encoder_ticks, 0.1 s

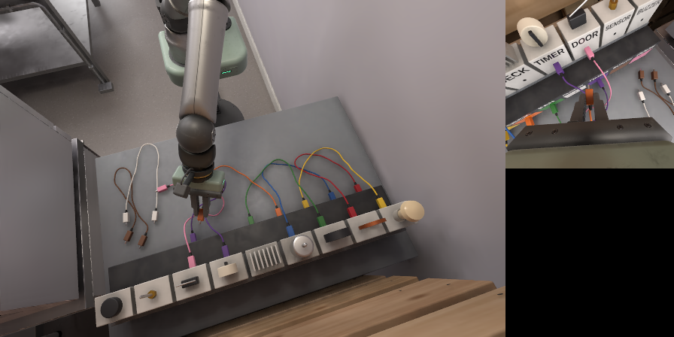R joints -27 38 -44 90 29 32 0, 702 -79 160, 48 -22 -85, -42 -91 0, 13. Torso joints 470. Camera 873 6 804, -35 10 -93, 29 96 0
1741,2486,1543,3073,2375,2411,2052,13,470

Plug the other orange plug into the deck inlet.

1761,2487,1607,3037,2392,2415,1970,0,469
